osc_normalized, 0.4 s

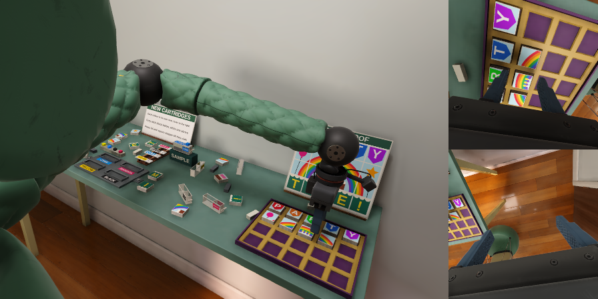R 696 -508 294, 0 0 -100, 0 -100 0, 110. L 696 -135 54, 0 0 -100, -100 -2 0, 52. Base. Camera 56 -213 511, 79 45 -42, 52 -85 7

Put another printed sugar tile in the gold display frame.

[0.001, 0.003, 0.001, 0.000, 0.000, 0.000, -1.00, 0.097, 0.594, 0.087, 0.002, 0.003, 0.087, -0.23, 0.000, 0.000, 0.000]
